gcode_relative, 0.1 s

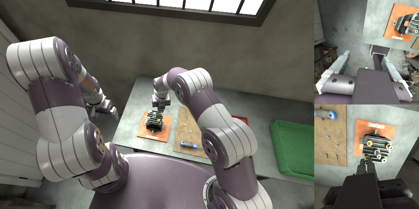R 446 88 996, -1 0 -100, -34 94 0, 9. L 300 334 1083, -1 0 -100, 0 -100 0, 94. Base. Camera 12 18 1722, 54 11 -84, 21 -98 0

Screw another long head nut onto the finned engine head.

T1 G91 G1 X-0.1 Y0.2 Z-0.9 A0.0 B0.0 C0.0 S0.0
T2 G91 G1 X-0.2 Y-0.6 Z0.2
